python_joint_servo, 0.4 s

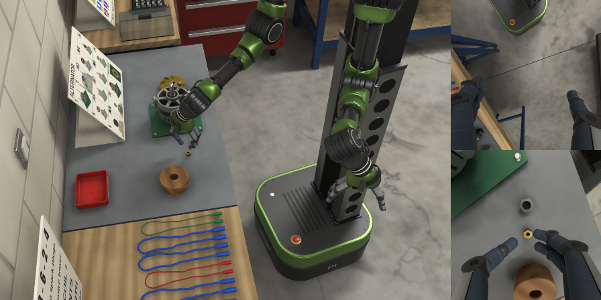R joints -23 16 57 -38 -59 -102, 549 -79 60, -3 3 -100, -78 62 5, 24, tips 0 -21 146, 12 20 146, -12 20 147. L joints 52 -14 124 -42 -106 -101, 199 481 256, 0 0 -100, -81 59 0, 126, tips 0 75 145, 12 -74 147, -12 -74 147. Torso joints 832. Base. Camera 798 1129 1439, -20 -62 -76, -94 34 -3
right.servo_j([-0.402, 0.279, 0.994, -0.671, -1.035, -1.781])
right.gripper.move(0.024)
right.move_thumb(0.000, -0.021, 0.146)
right.move_index(0.012, 0.020, 0.146)
right.move_middle(-0.012, 0.020, 0.147)
left.servo_j([0.900, -0.250, 2.162, -0.730, -1.856, -1.764])
left.gripper.move(0.126)
left.move_thumb(0.000, 0.075, 0.145)
left.move_index(0.012, -0.074, 0.147)
left.move_middle(-0.012, -0.074, 0.147)
torso.move(0.832)
base.move(0.000, 0.000, 0.000)

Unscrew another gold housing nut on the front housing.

right.servo_j([-0.346, 0.203, 1.282, -0.649, -1.357, -1.717])
right.move_thumb(0.000, -0.021, 0.145)
right.move_middle(-0.012, 0.020, 0.146)
left.servo_j([0.899, -0.249, 2.162, -0.731, -1.857, -1.763])
